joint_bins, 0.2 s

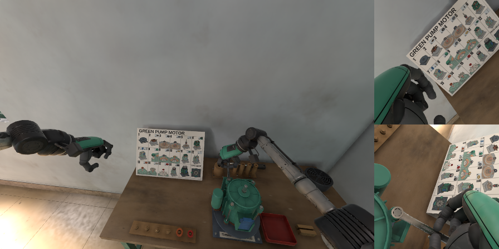R joints 46 21 -37 63 64 -79 -65, 545 -135 219, 3 -15 -99, 13 98 -14, 0, tips 18 35 107, 19 54 109, 6 45 63, -10 43 56, -22 42 51. L joints 33 105 -46 128 78 -38 25, 388 350 371, 0 0 -100, -98 21 0, 15, tips 17 -26 106, 18 -68 108, 6 -44 74, -10 -40 66, -21 -39 59. Torso joints 437. Base. Camera 89 10 756, 83 9 -55, 11 -99 0

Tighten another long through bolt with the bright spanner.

128 128 128 128 128 128 128 0 128 128 128 128 128 128 128 128 128 128 128 128 128 128 128 128 128 128 128 128 128 128 39 128 128 128 128 128 128 128 128 128 128 128 128 128 128 128 128 128 128 128
